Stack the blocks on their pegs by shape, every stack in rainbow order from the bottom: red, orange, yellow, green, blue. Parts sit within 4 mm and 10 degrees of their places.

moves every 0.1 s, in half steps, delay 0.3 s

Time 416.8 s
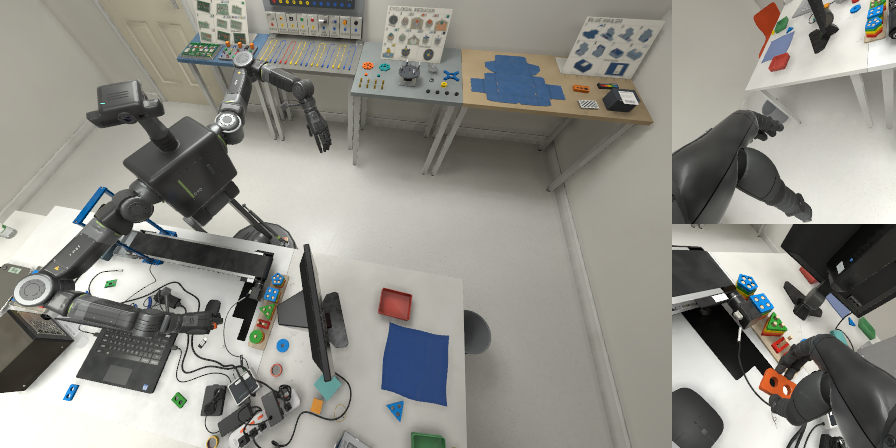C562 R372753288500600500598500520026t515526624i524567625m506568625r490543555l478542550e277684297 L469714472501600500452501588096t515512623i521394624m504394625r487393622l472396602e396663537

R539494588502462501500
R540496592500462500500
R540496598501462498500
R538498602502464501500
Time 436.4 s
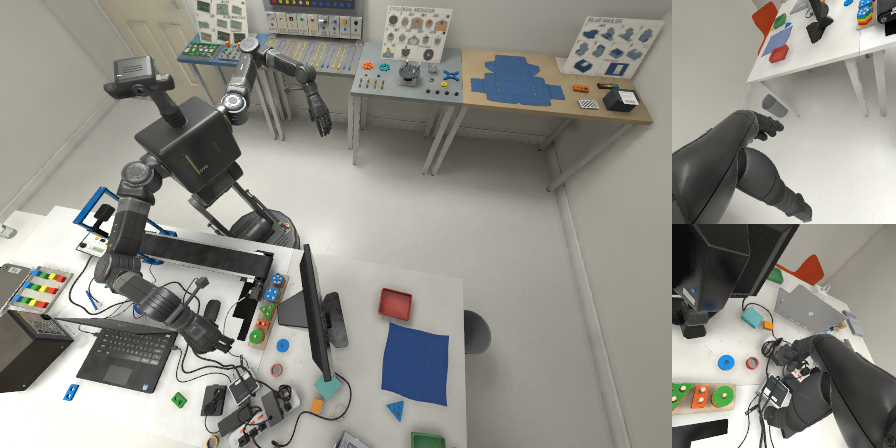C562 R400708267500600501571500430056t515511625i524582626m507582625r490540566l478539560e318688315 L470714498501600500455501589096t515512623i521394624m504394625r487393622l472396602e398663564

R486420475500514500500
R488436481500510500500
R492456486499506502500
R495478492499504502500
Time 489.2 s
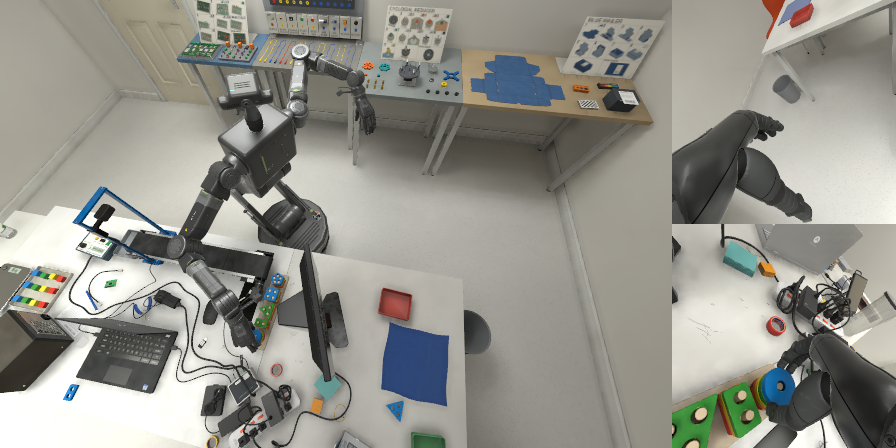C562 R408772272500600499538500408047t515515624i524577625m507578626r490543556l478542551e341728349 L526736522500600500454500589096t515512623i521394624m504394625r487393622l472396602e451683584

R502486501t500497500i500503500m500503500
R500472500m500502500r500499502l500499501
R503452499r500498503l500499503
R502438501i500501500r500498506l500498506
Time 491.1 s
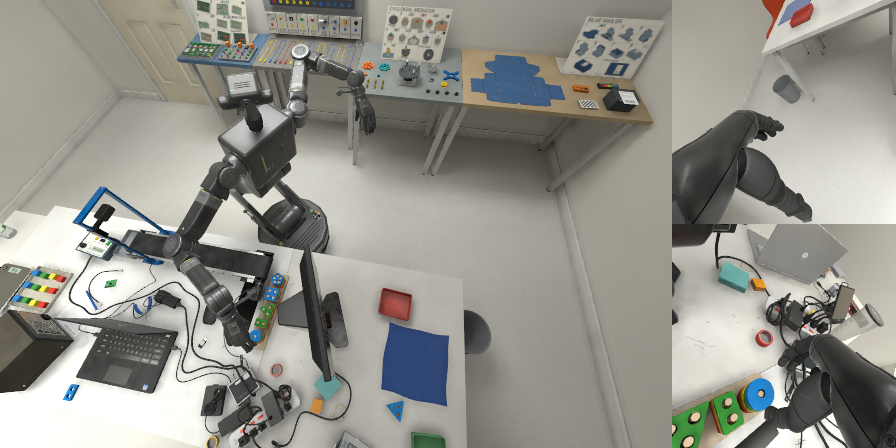C562 R408757272500600499538499408055t514512624i524582625m507582625r490540566l479539559e341722347 L526736522500600500454500589096t515512623i521394624m504394625r487393622l472396602e451683584

B503511495
R504498501 B505517492
R506496502500500500500 B506523488
R504498501 B508529485
B510534483
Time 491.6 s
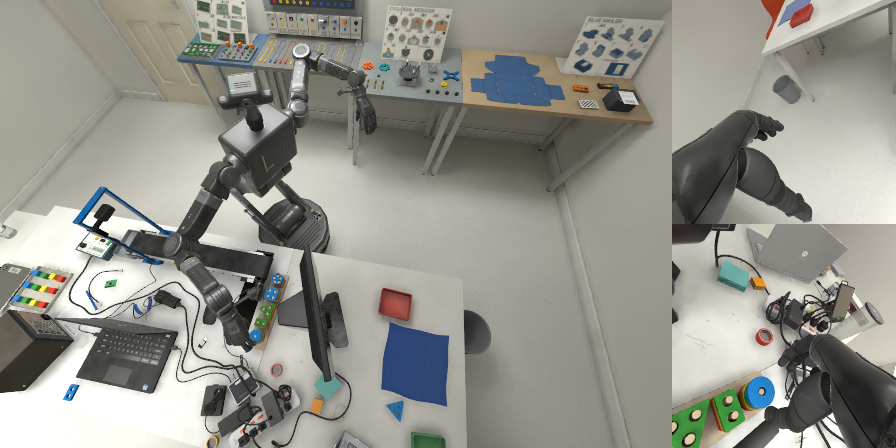C562 R408757273500600500537500407055t514512624i524582625m507582625r490540566l479539559e343722350 L528736523501600500455500589096t515512623i521394624m504394625r487393622l472396602e456683586

B511538480
B512543477
B514548475
B515551474
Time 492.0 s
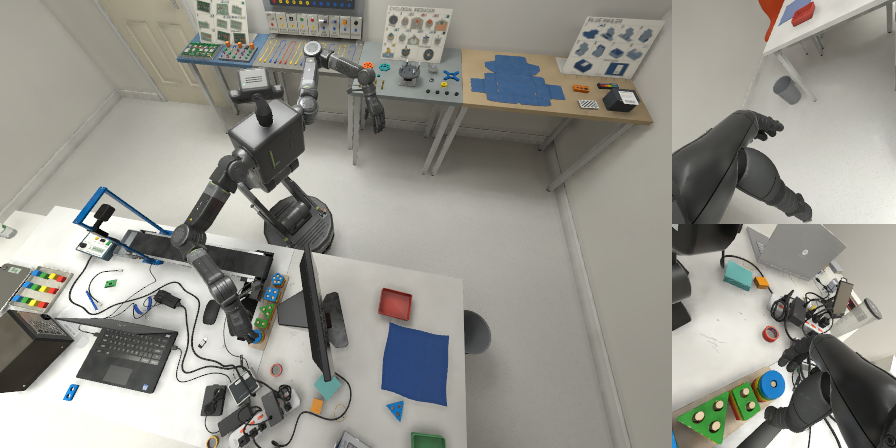C562 R410757283500600500532500405055t514512624i524582625m507582625r490540566l479539559e349722362 L544736525500600500460500592096t515512623i521394624m504394625r487393622l472396602e474683592

B516556471
B518560468
B519563467
B519565466
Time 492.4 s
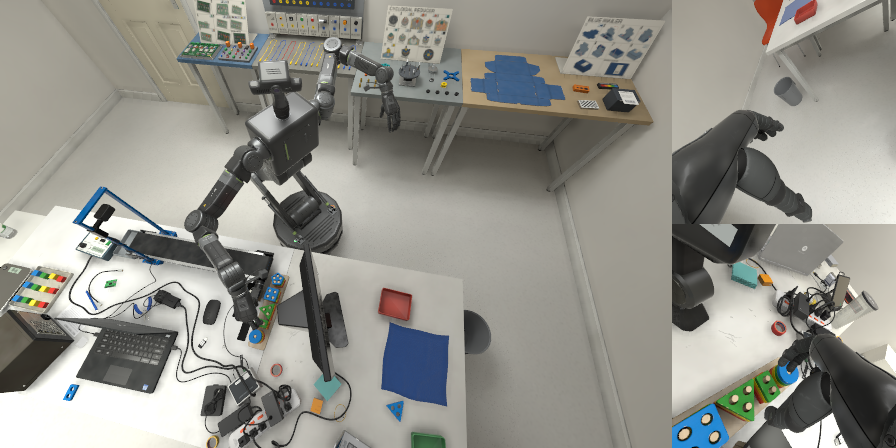C562 R414757294500600500526500403055t514512624i524582625m507582625r490540566l479539559e359722380 L564736527500600500467500594096t515512623i521394624m504394625r487393622l472396602e503683599

B520567465
B521569464
B521570464
B521571463
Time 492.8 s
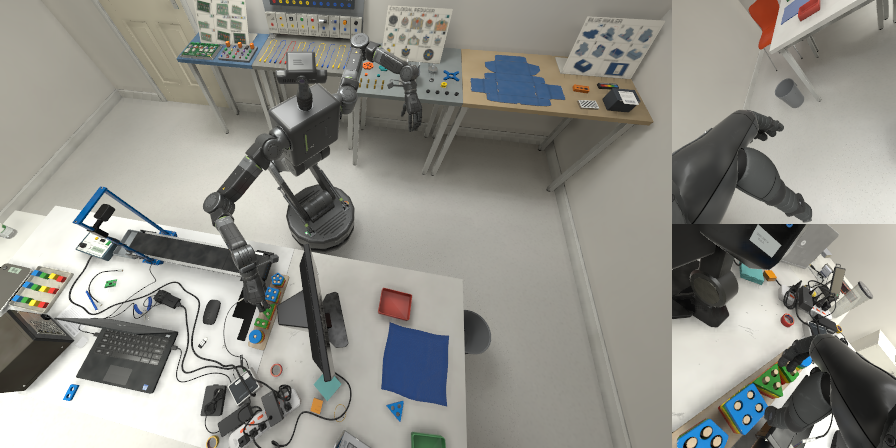C562 R420757311500600500516500401055t514512624i524582625m507582625r490540566l479539559e375722402 L593736527500600500476500597096t515512623i521394624m504394625r487393622l472396602e540683605

B521572462
B521571463
B522571463
B521569464
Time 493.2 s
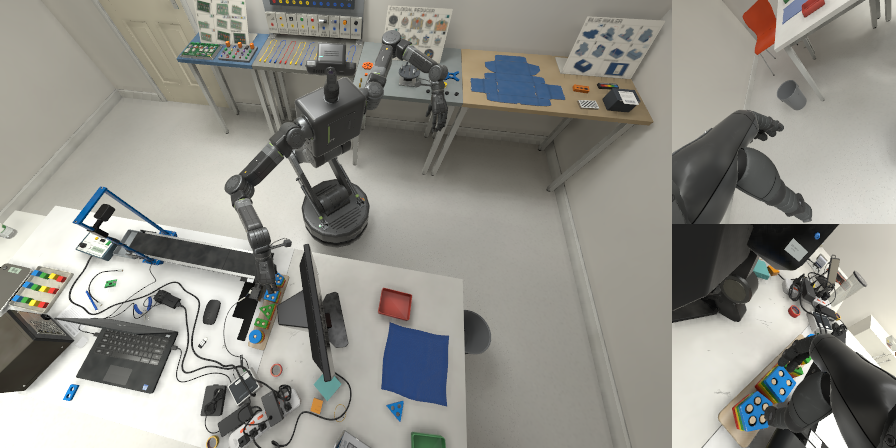C562 R429757328500600500505500400055t514512624i524582625m507582625r490540566l479539559e394722423 L624736524500600500487500599096t515512623i521394624m504394625r487393622l472396602e580683607

B521569464
B520566466
B519564467
B518561468
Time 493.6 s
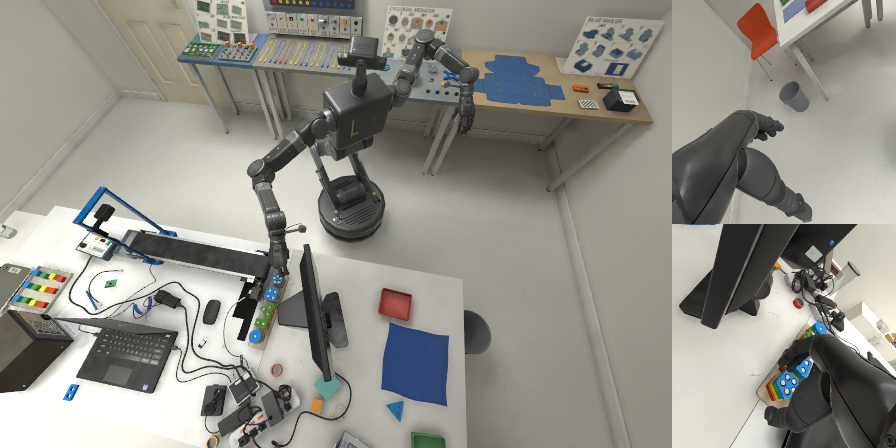C562 R439757344500600500494500400055t514512624i524582625m507582625r490540566l479539559e415722442 L655736517500600500498500600096t515512623i521394624m504394625r487393622l472396602e621683605

B517557470
B516554472
B514550474
B513546476
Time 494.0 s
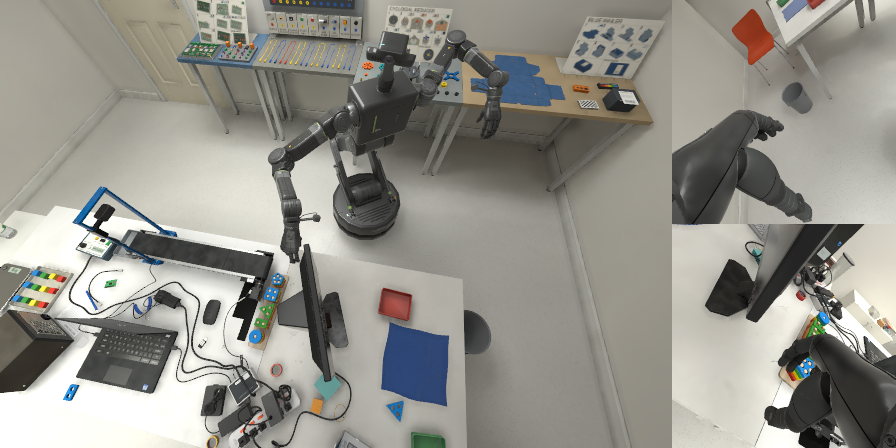C562 R451757357500600499484499401055t514512624i524582625m507582625r490540566l479539559e436722457 L683737508500600499508501600096t515512623i521394624m504394625r487393622l472396602e656683599

B511540479
B510535482
B508531484
B507525487
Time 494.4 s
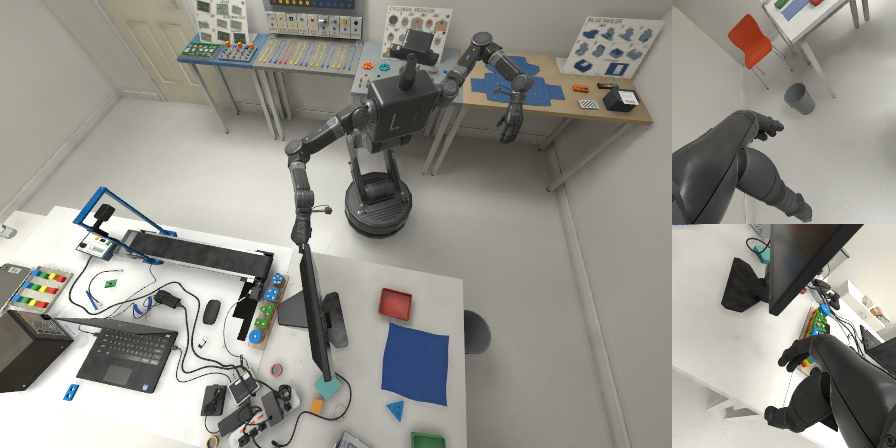C562 R460757366500600499476499403055t514512624i524582625m507582625r490540566l479539559e452722467 L703737499500600500515501599096t515512623i521394624m504394625r487393622l472396602e681683593

B505519490
B504513493
B502507496
B503504501
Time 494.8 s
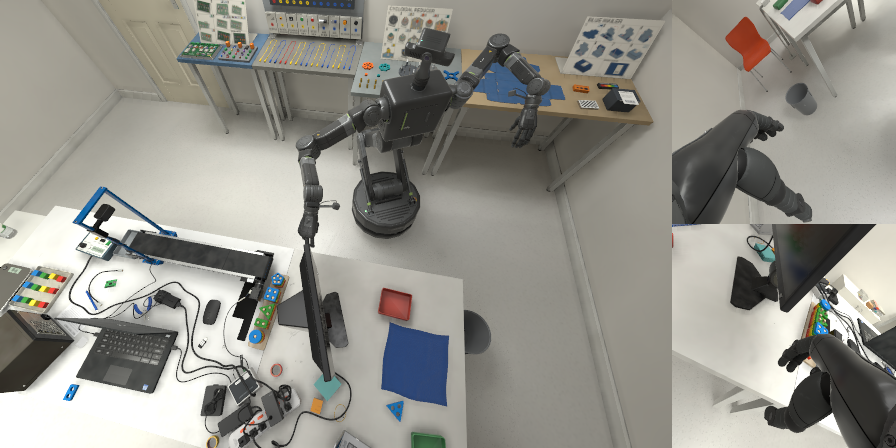C562 R466757372500600499472499404055t514512624i524582625m507582625r490540566l479539559e461722472 L715737493500600500520500598096t515512623i521394624m504394625r487393622l472396602e696683588

B512506512
B526512526
B539519537
B546522543
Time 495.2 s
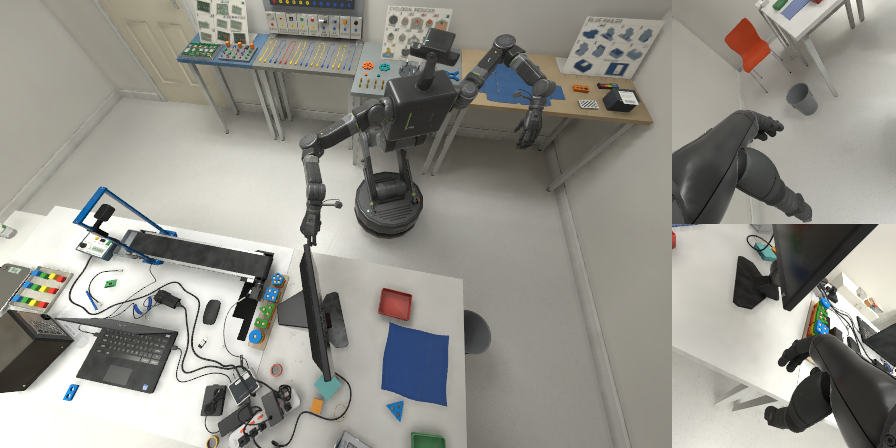C562 R470757370500600499472499404055t514512624i524582625m507582625r490540566l479539559e465722469 L717736493500600499520501598096t515512623i521394624m504394625r487393622l472396602e699683587

B544521542
B536517534
B522511521
B509503509
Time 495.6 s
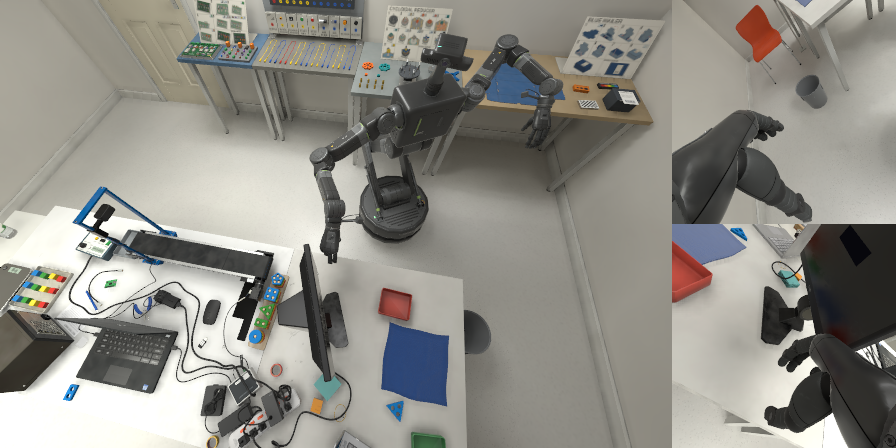C562 R503758340500600500484500401055t515512624i524582625m507582625r490540566l479539559e485723439 L735737491500600500508500600096t515512623i521394624m504394625r487393622l472396602e704683584

B506496503
B513490504
B523484508
B533478511
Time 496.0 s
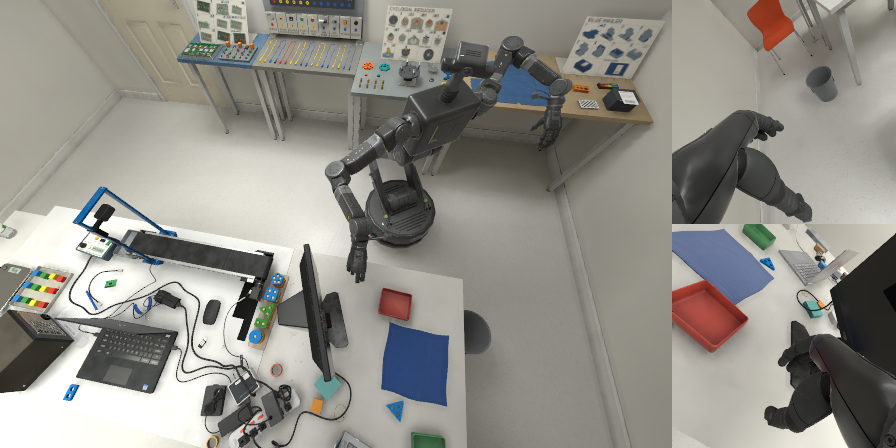C562 R514757332499600500488500401055t515512624i524582625m507582625r490540566l479539559e492722430 L740737493500600499504501600096t515512623i521394624m504394625r487393622l472396602e704683584

B541474514
B548470516
B552467518
B555465519
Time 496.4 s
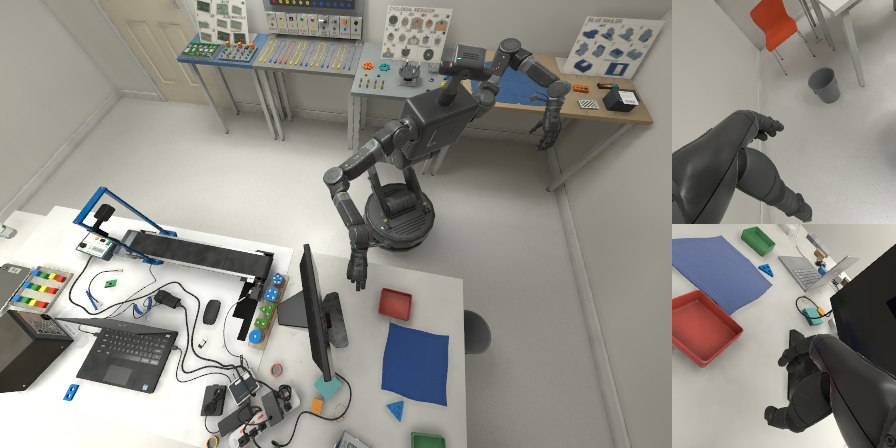C562 R516757317500600499490499400055t515512624i524582625m507582625r490540566l479539559e492723411 L737737484500600499501501600096t515512623i521394624m504394625r487393622l472396602e700683570

B557464520
B557464520
B556465520
B554466519
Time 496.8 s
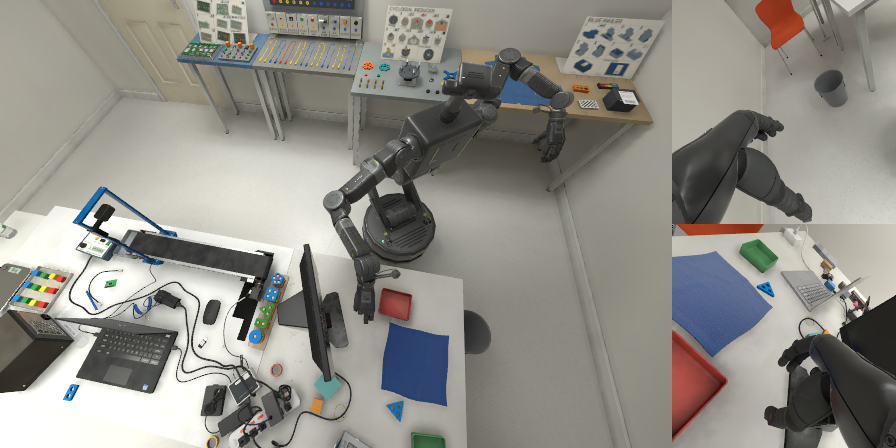C562 R522757286500600499496499400055t515512624i524582625m507582625r490540566l479539559e493722377 L733736464500600500496501600096t515512623i521394624m504394625r487393622l472396602e691683549

B551467518
B546471516
B539475513
B532479511
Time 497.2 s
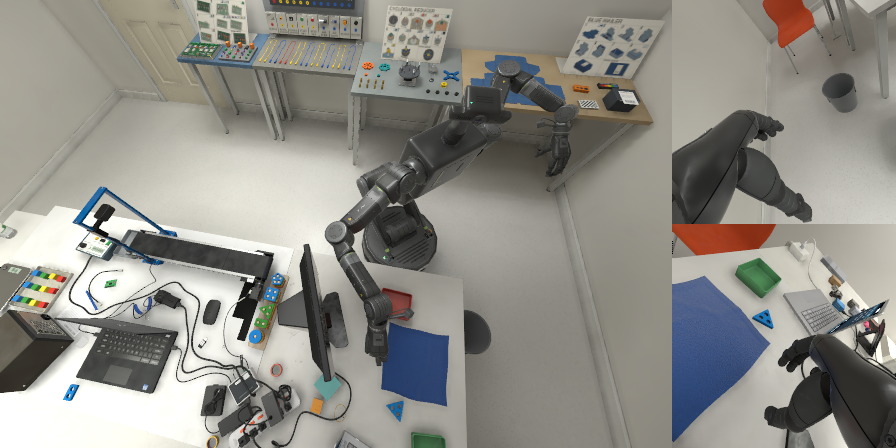C562 R530757253500600500502500400055t515512624i524582625m507582625r490540566l479539559e496722344 L731736444500600500490500599096t515512623i521394624m504394625r487393622l472396602e684683526

B524484508
B515490505
hold
hold
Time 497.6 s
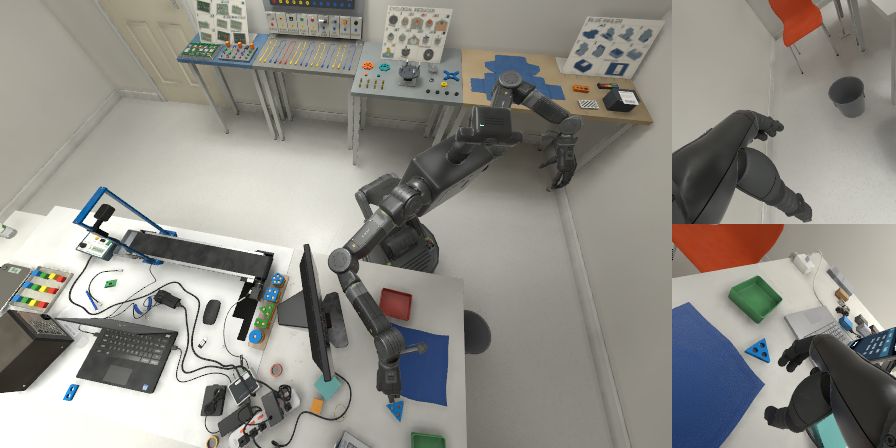C562 R537758231500600500506500400055t515512624i524582625m507582625r490540566l479539559e499722323 L730736429500600500486500599096t515512623i521394624m504394625r487393622l472396602e680683512

hold
hold
hold
hold
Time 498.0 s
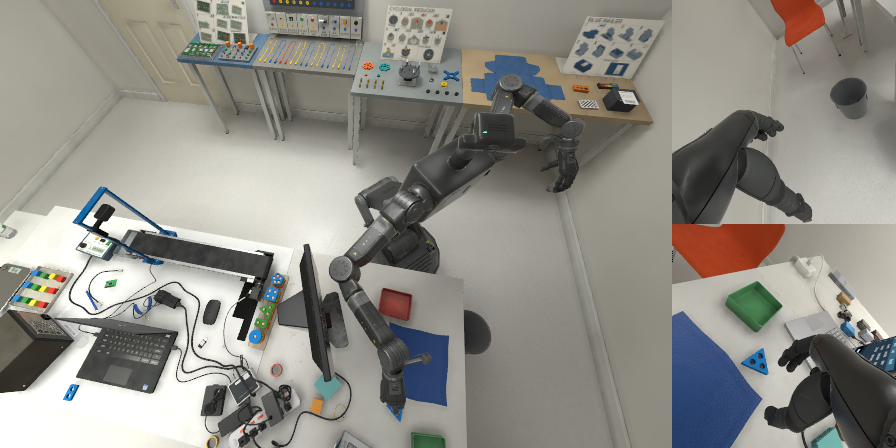C562 R537757229500600500506500400055t515512624i524582625m507582625r490540566l479539559e499722321 L730736428500600500486500599096t515512623i521394624m504394625r487393622l472396602e680683511

hold
hold
hold
R506510483500498500500t500495500i500505500m500505500
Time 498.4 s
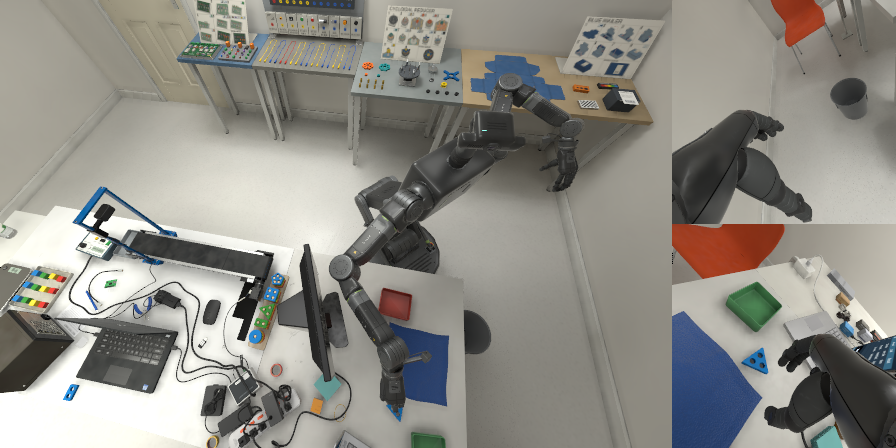C562 R537757229500600500506500400055t515512624i524582625m507582625r490540566l479539559e499722321 L730736428500600500486500599096t515512623i521394624m504394625r487393622l472396602e680683511

R512524462502494501500
R517542444502490501500
R520550435500486500500
R520552437498486499500
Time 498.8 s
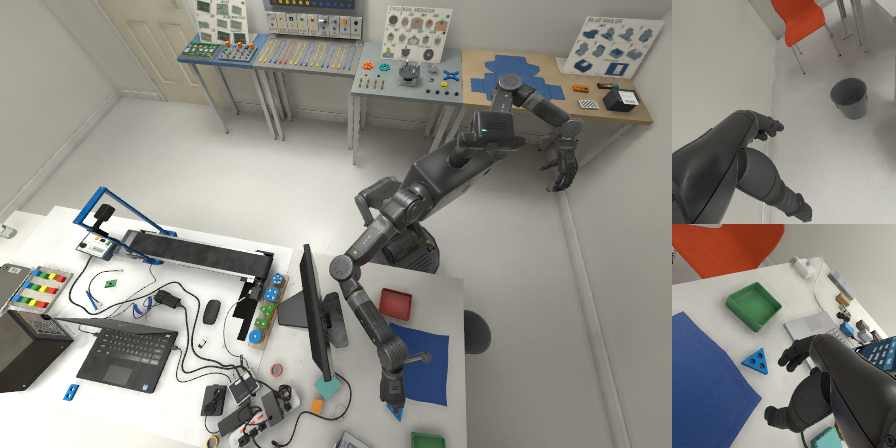C562 R538759227500600500507500400060t514509624i524584625m507585625r490540566l479539559e503725319 L730736428500600500486501599096t515512623i521394624m504394625r487393622l472396602e680683511

R518548442497486501500
R514538458497490501500
R511528472
R504516484499498502500
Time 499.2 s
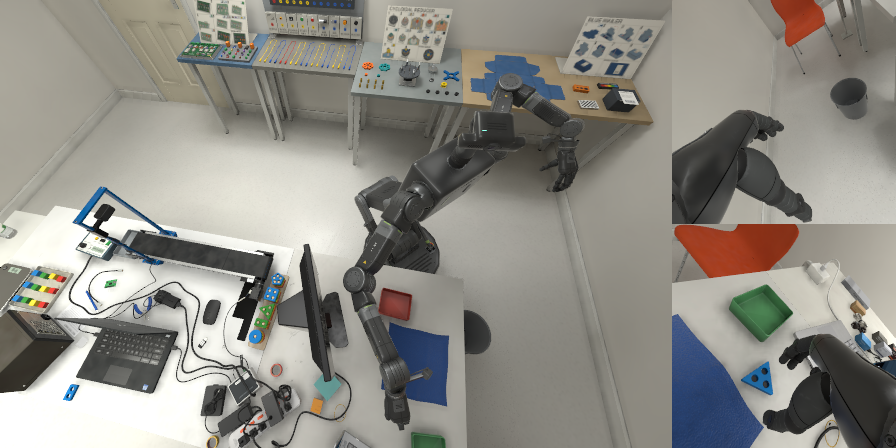C562 R542769214501600501517501401065t514507624i524587625m507587625r490540566l479539560e517731310 L730736428500600500486500599096t515512623i521394624m504394625r487393622l472396602e680683511

hold
hold
hold
hold
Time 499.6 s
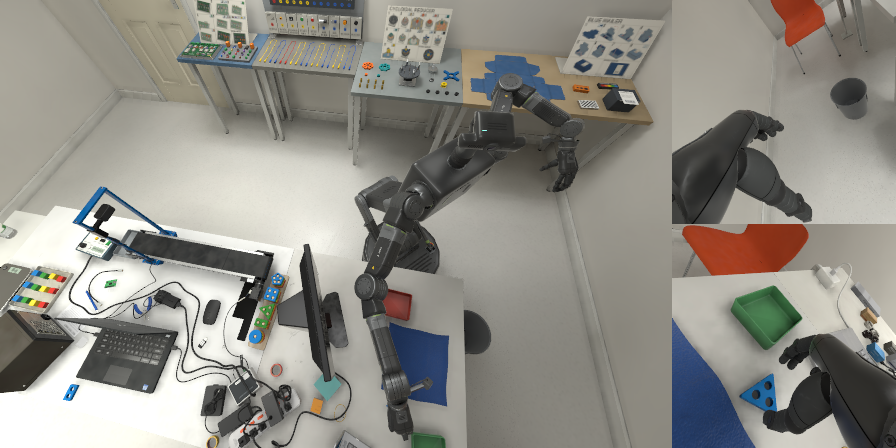C562 R544774208500600500521500402065t514507624i524587625m507587625r490540566l479539560e523732307 L730736428500600500486500599096t515512623i521394624m504394625r487393622l472396602e680683511

hold
R498498499
hold
hold
hold
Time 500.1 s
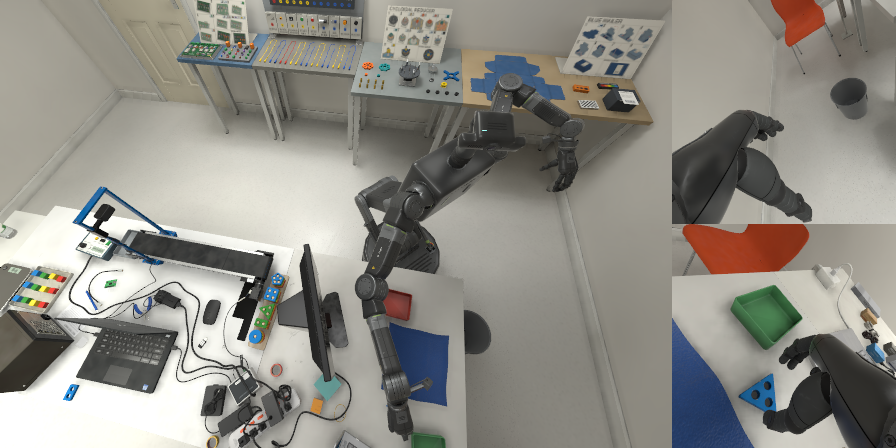C562 R543774208500600500521500402065t514507624i524587625m507587625r490540566l479539560e522732307 L730736428500600500486500599096t515512623i521394624m504394625r487393622l472396602e680683511

R502514501
R503530499501502498500
R504540500
R504538500
R502532501
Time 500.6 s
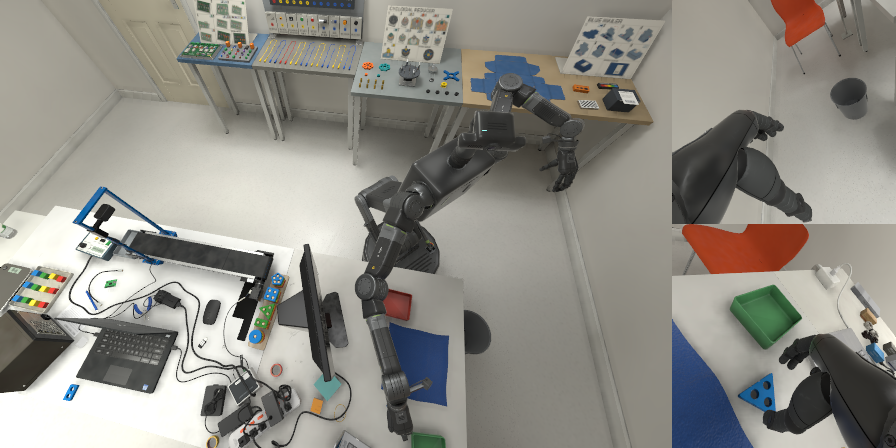C562 R543776208500600500521500402065t514507624i524587625m507587625r490540566l479539560e523733308 L730736428500600500486500599096t515512623i521394624m504394625r487393622l472396602e680683511

R500522500
R500514500
hold
R503502499
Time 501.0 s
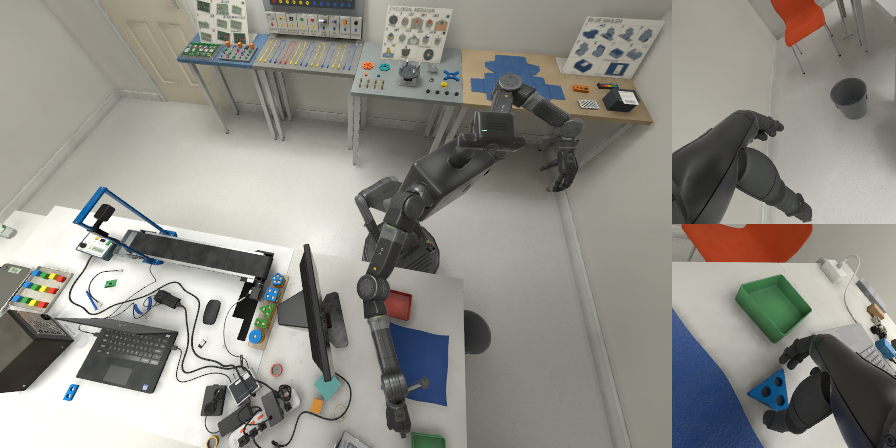C562 R544784208501600500520500402065t514507624i524587625m507587625r490540566l479539560e525735308 L730736428500600500486500599096t515512623i521394624m504394625r487393622l472396602e680683511

hold
hold
R500500500
hold
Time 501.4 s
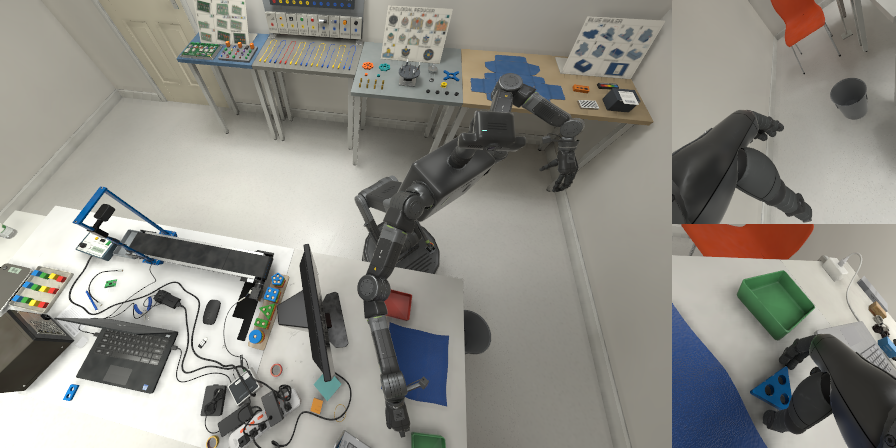C562 R544785208501600500520500402065t514507624i524587625m507587625r490540566l479539560e525736308 L730736428500600500486500599096t515512623i521394624m504394625r487393622l472396602e680683511

hold
Rt501506500i500494500m500494500
R500500500499500502500t501512500i500489500m500489500
Rt500512500i500488500m500488500
Rt500511500i500488500m500488500
Rt500502500i499500500m500500499
Rt501509499i499499500m500499499r500500498l500500498
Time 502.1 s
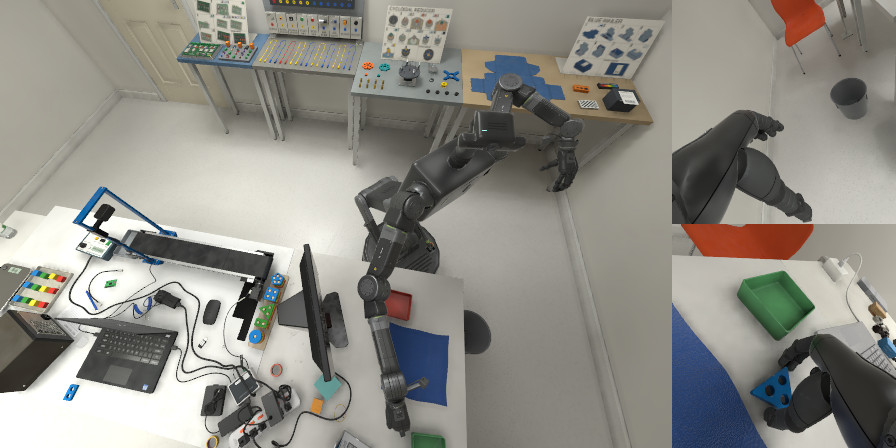C562 R544785208500600500520500402050t515514624i524579625m507579625r490540566l479539560e525736308 L730736428500600500486500599096t515512623i521394624m504394625r487393622l472396602e680683511

Rt502516497i498496499m500496498r500500497
Rm500494498r500500497l501500497
Rt501516497i499490498m500490498r500500497
Ri499489498r500500497l501501498
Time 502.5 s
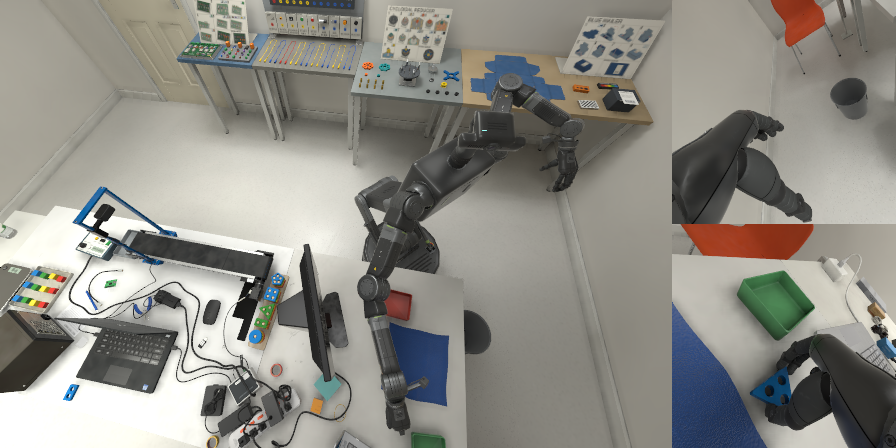C562 R544785208500600500520500402047t515516625i524577626m506578625r490540565l479539558e525736308 L730736428500600500486500599096t515512623i521394624m504394625r487393622l472396602e680683511

Rr500500497l500500498
Rr500500497l500500498
R502496501
R502484501r500501497l500501498
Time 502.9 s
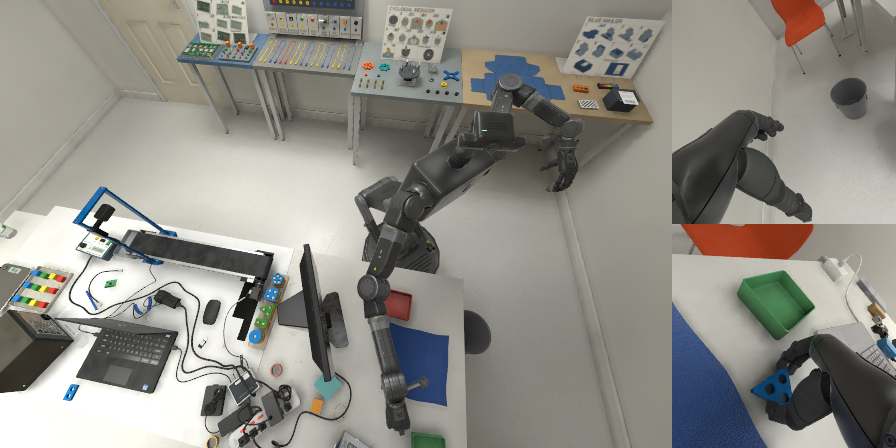C562 R544785208500600500520500402044t516518624i525576625m506576625r490540561l479540555e525736308 L730736428500600500486500599096t515512623i521394624m504394625r487393622l472396602e680683511

R503468503
R515452523
R529442547r499501499l500501498
R540440569
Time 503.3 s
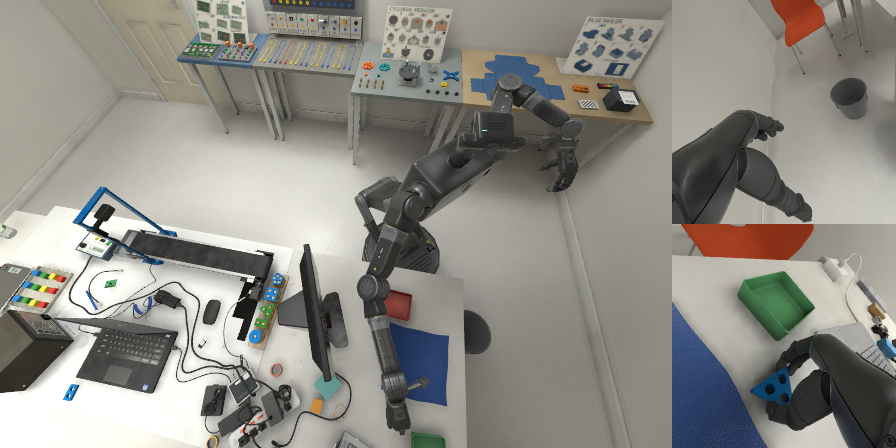C562 R544783208500600500520500402044t516517624i525576625m506576625r490540558l479540553e524735308 L730736428500600500486500599096t515512623i521394624m504394625r487393622l472396602e680683511

R547442580
R552444584t500516497r500502499
R550446581e457476522
R547452578
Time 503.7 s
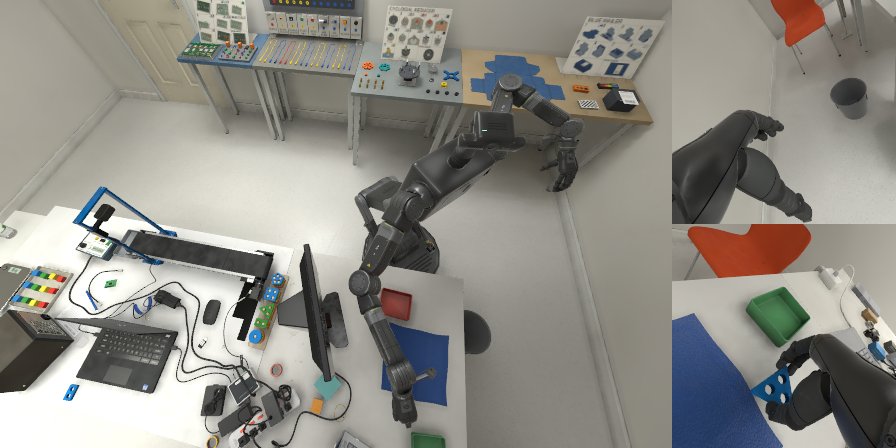C562 R550772219499600499520499402044t516517624i525576625m506576625r490541557l478542551e512734315 L730736428500600500486500599096t515512623i521394624m504394625r487393622l472396602e680683511

R544456570
R534468556
R524478539
R512488519
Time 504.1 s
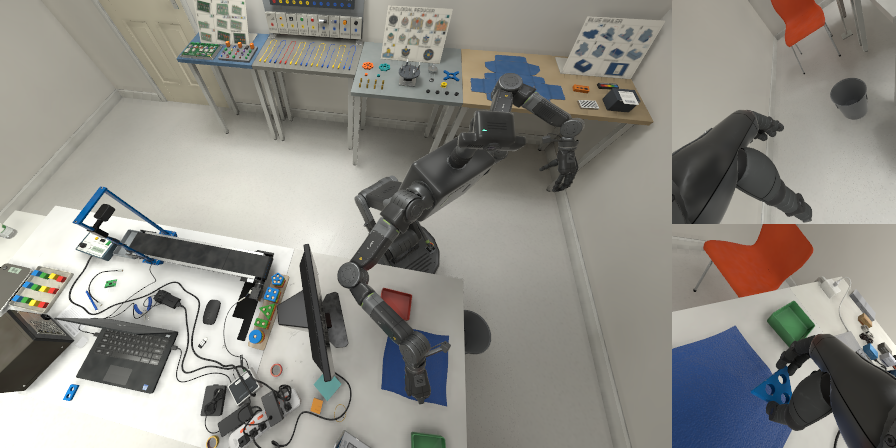C562 R561761237499600499520499402043t515518624i525576625m506576625r490543556l478542551e505729319 L730736428500600500486500599096t515512623i521394624m504394625r487393622l472396602e680683511

R505494504
hold
hold
R501500498
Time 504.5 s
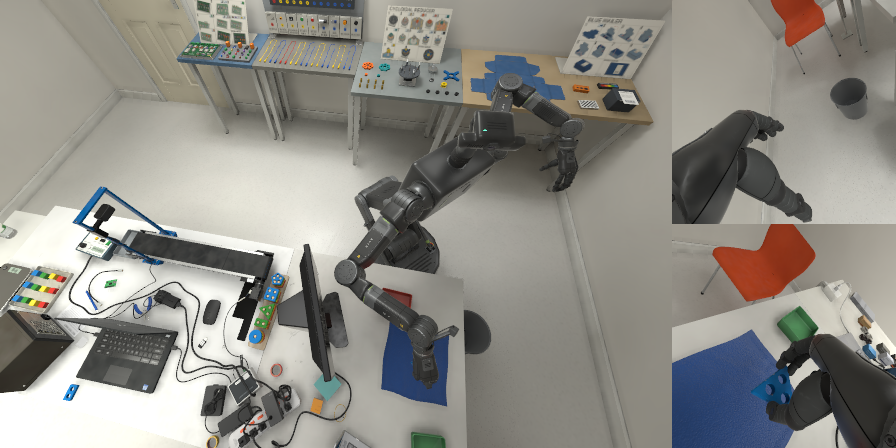C562 R565757244500600500520500402043t515518624i525576625m506576625r490543556l478542551e503728319 L730736428500600500486500599096t515512623i521394624m504394625r487393622l472396602e680683511

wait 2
R503500497
hold
R501500498t502516497i497491498m501492498
hold
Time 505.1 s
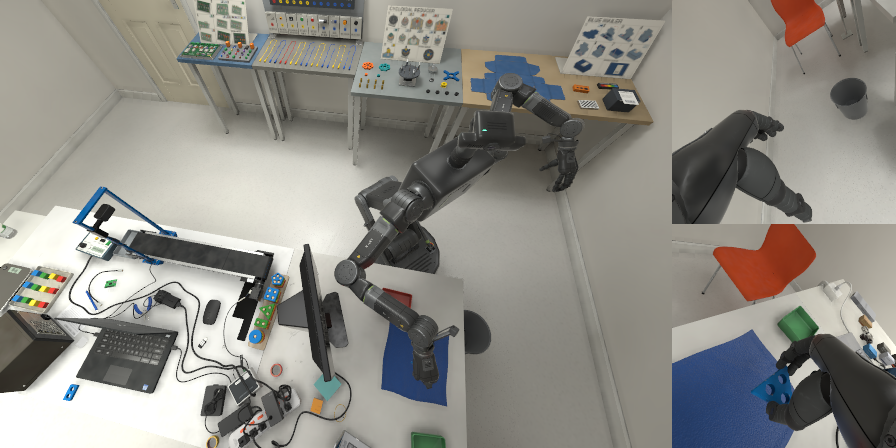C562 R565757244500600500520500402043t515518624i525576625m506576625r490543556l478542551e504729319 L730736428500600500486500599096t515512623i521394624m504394625r487393622l472396602e680683511

hold
B498501499
B491503497
B481507493
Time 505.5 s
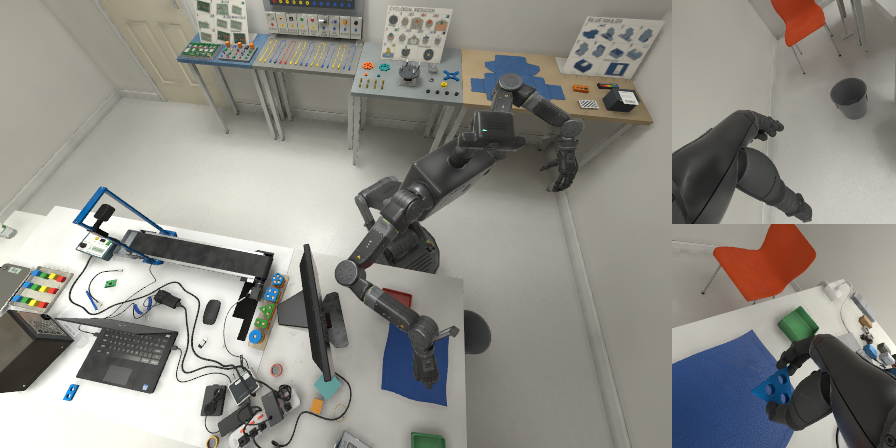C562 R565757244500600500520500402044t515517624i524576625m506576625r490543556l478542551e504729319 L730736428500600500486500599096t515512623i521394624m504394625r487393622l472396602e680683511

B470510490
B461514486
B454517484
R501498503 B447519481
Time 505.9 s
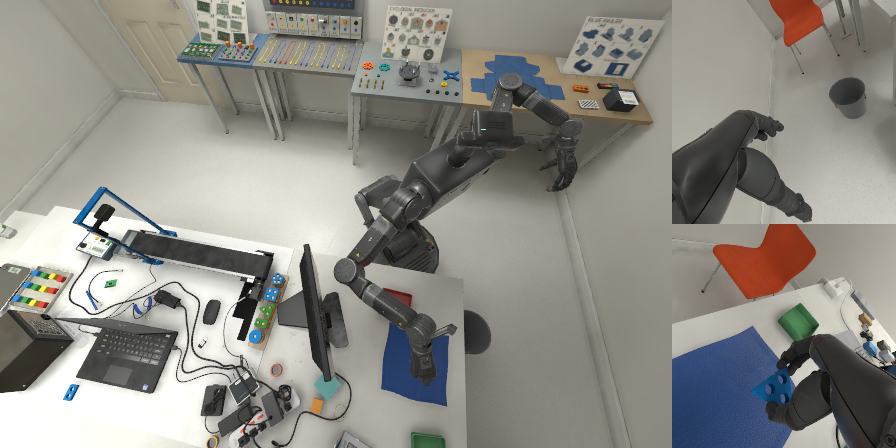C562 R561758249500600501519501402044t516517624i524576625m506576625r490543556l478542551e500729329 L729737430500600500487500599096t515512623i521394624m504394625r487393622l472396602e680683517

B443520480
B440522478
Rt500516497m502492498 B438523477
B438523477
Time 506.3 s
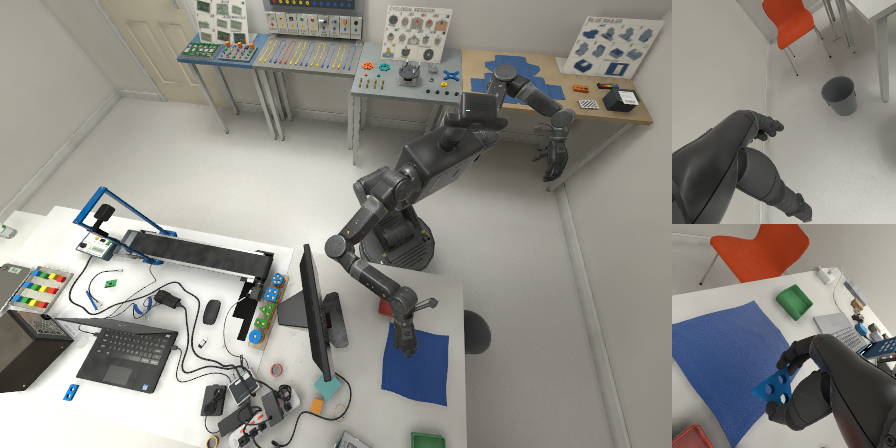C562 R548757273500600500514500401044t516517624i524576625m506576625r490543556l478542551e490729357 L725737446500600500492500600096t515512623i521394624m504394625r487393622l472396602e680683535

B441522479
B444520481
B448518482
B457516484
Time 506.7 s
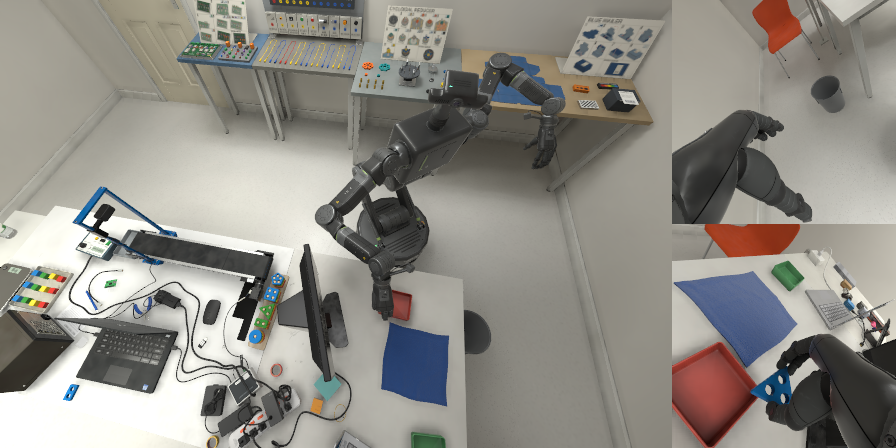C562 R532757305500600500507500400044t515517624i525576625m506576625r490543556l478542551e481729391 L720736466500600499499501600096t515512623i521394624m504394625r487393622l472396602e682683556

B464513486
B473509490
B483506494
B493502498
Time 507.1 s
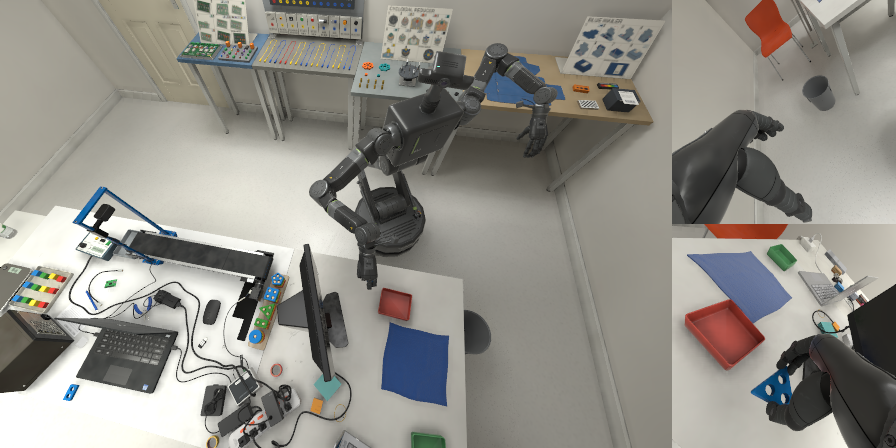C562 R522757330500600500502500400044t515517624i525575625m506576625r490543556l478542551e475729417 L718736481500600499504501600096t515512623i521394624m504394625r487393622l472396602e684683572

B494496500
B486488501
B476480501
B466473502
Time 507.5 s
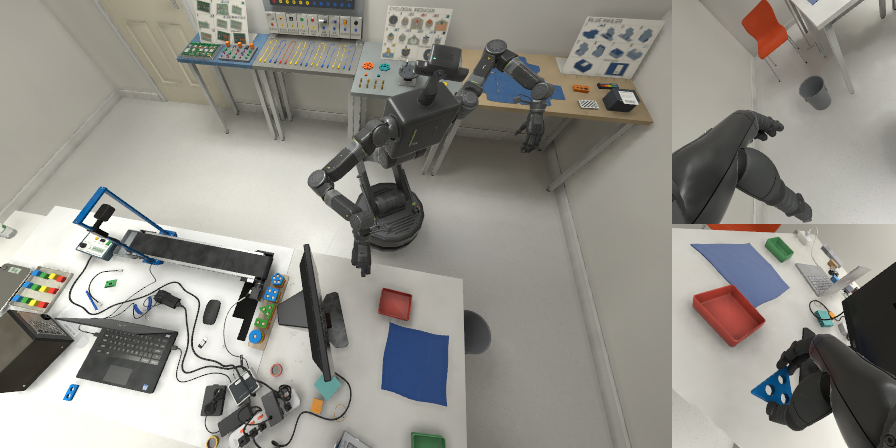C562 R519757338500600500500500400044t515517624i525575625m506576625r490543556l478542551e474729423 L718737485500600499505501600096t515512623i521394624m504394625r487393622l472396602e684683576

R491496507499500497500 B458467502
B454463502
B452461502
B452461502
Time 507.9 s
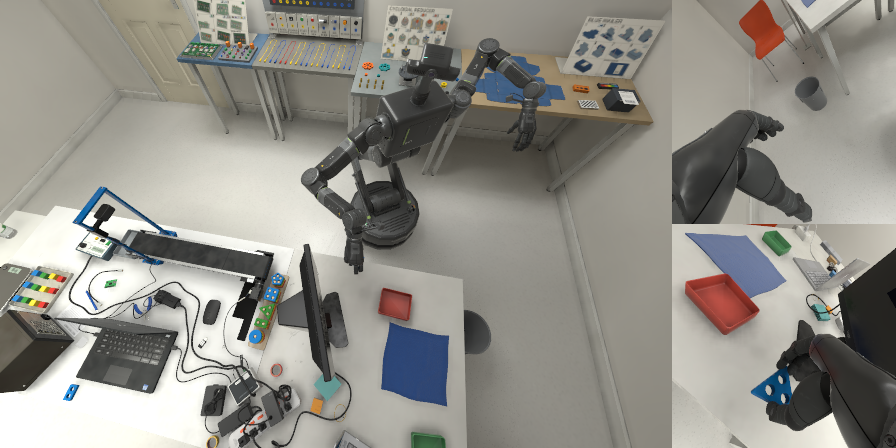C562 R507757344500600500501500400044t515517624i525575625m506576625r490543556l478542551e458728432 L704737493500600500505500600096t515512623i521394624m504394625r487393622l472396602e668683586

B453462501
B458466501
Rt502516497i497491499 B465471502
B474479502
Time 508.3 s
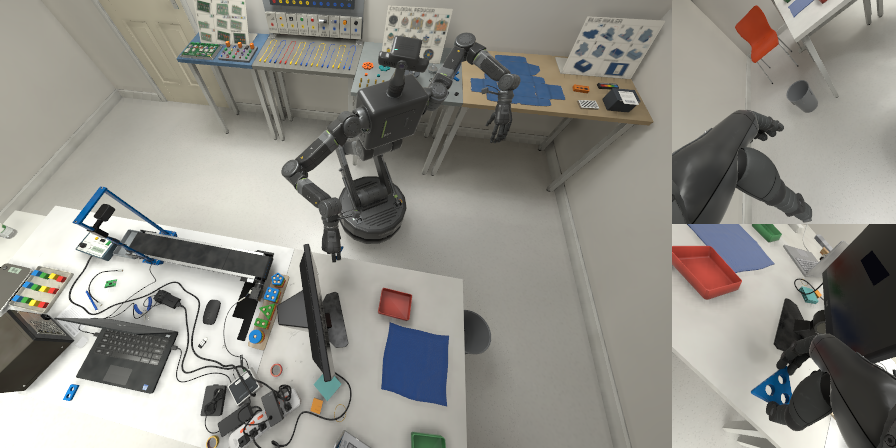C562 R484757357500600500501500400044t515517624i525575625m506576625r490543556l478542551e435729444 L681736506500600500504500600096t515512623i521394624m504394625r487393622l472396602e645683599

B483487501
B493494500
B498494502
B498488506
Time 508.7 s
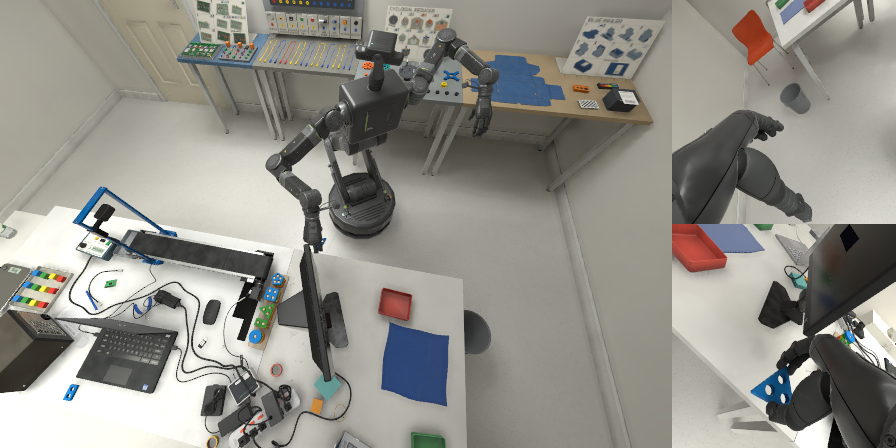C562 R469757365501600500502500400044t515517624i524576625m506576625r490543556l478542551e423729451 L665736516501600499504501600096t515512623i521394624m504394625r487393622l472396602e631683606

R496500499 B495478510
B492469513
B490461517
B489454521
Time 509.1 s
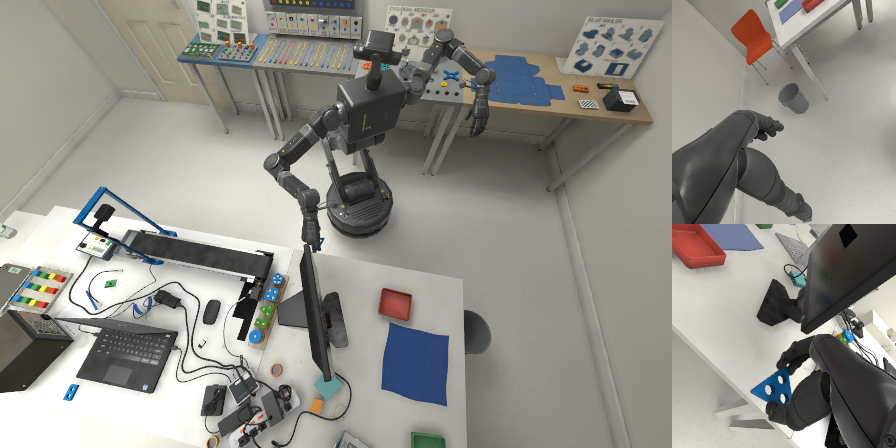C562 R468757364500600500503500400044t516517624i524576625m506576625r490543556l478542551e418729448 L663737517500600500503500600096t515512623i521394624m504394625r487393622l472396602e624683607

B488448524
B487442526
B486439527
B485435529
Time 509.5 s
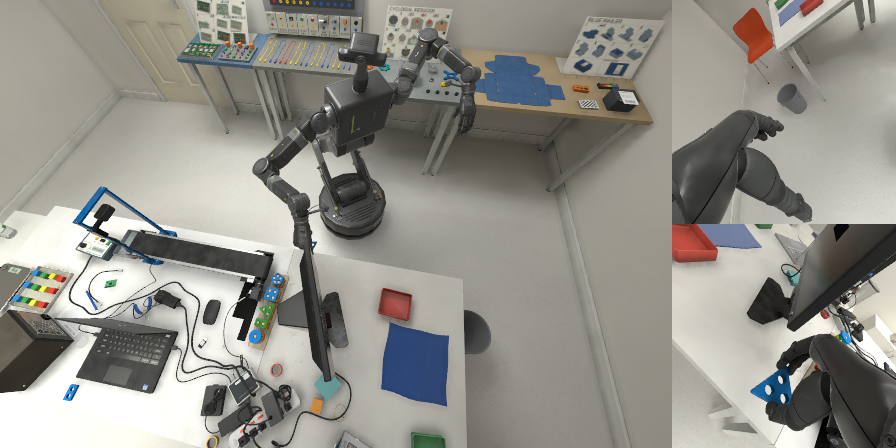C562 R458757358500600500508500400044t516517624i524576625m506576625r490543556l478542551e404729439 L644737521500600500497500600096t515512623i521394624m504394625r487393622l472396602e599683609

B485433530
B485431531
B485432531
B485434530
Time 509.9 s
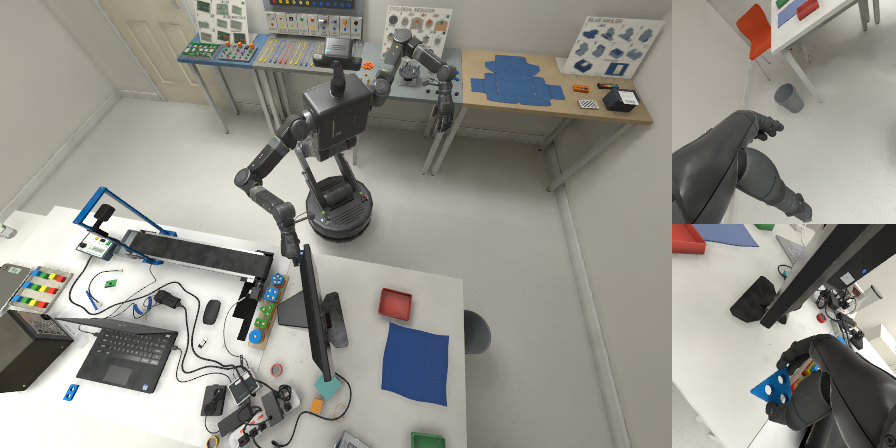C562 R445757347500600500517500401044t516517624i524576625m506576625r490543556l478542551e384729422 L617736525500600500489501599096t515512623i521394624m504394625r487393622l472396602e564683610

B485435529
B486440527
B487445524
B488451522
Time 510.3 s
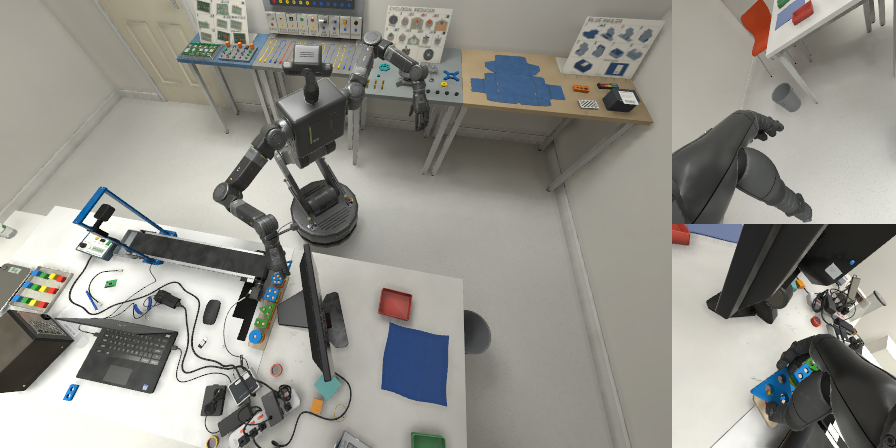C562 R433757334500600500526500403044t516517624i524576625m506576625r490543556l478542551e365729404 L587736527500600500480500598096t515512623i521394624m504394625r487393622l472396602e528683607

B490457519
B492465516
B493472513
B495481509
